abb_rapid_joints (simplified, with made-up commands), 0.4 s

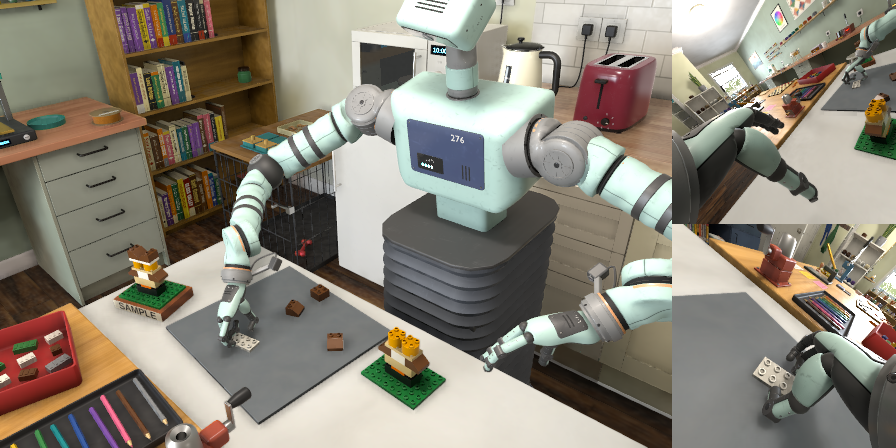R joints 50 50 -48 92 65 -55 57, 579 -163 21, -6 28 -96, 98 20 0, 27, tips 13 12 91, 13 67 91, 5 37 63. L joints 5 74 13 108 125 -63 -2, 465 357 200, 10 -39 -91, -82 48 -30, 81, tips 13 10 103, 18 -89 104, 3 -90 105. Torso joints 194. Base. Camera 1036 581 739, -62 -62 -48, -69 72 -5
T_ROB_R: MoveAbsJ [49.7,50.1,-48.4,92.1,65.3,-54.5,57.2], v10, fine, tool0;
T_ROB_R: g_MoveTo 27.1;
T_ROB_R: Set_thumb [12.8,12.0,90.6];
T_ROB_R: Set_index [13.1,66.8,91.2];
T_ROB_R: Set_middle [5.2,36.6,62.6];
T_ROB_L: MoveAbsJ [4.5,73.7,13.5,108.5,125.4,-62.7,-2.4], v10, fine, tool0;
T_ROB_L: g_MoveTo 80.6;
T_ROB_L: Set_thumb [12.7,10.3,103.3];
T_ROB_L: Set_index [17.8,-89.0,104.3];
T_ROB_L: Set_middle [3.4,-89.5,105.3];
Set_torso [193.5];
Set_base [0.0,0.0,0.0];

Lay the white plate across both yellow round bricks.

T_ROB_R: MoveAbsJ [48.8,49.0,-48.7,90.6,63.8,-52.8,56.1], v40, fine, tool0;
T_ROB_R: g_MoveTo 27.3;
T_ROB_R: Set_thumb [12.8,11.5,90.6];
T_ROB_R: Set_index [12.6,67.2,91.3];
T_ROB_R: Set_middle [5.2,36.6,62.7];
T_ROB_L: Set_thumb [12.7,10.2,103.3];
T_ROB_L: Set_middle [3.4,-89.4,105.3];
Set_base [0.1,0.2,0.0];
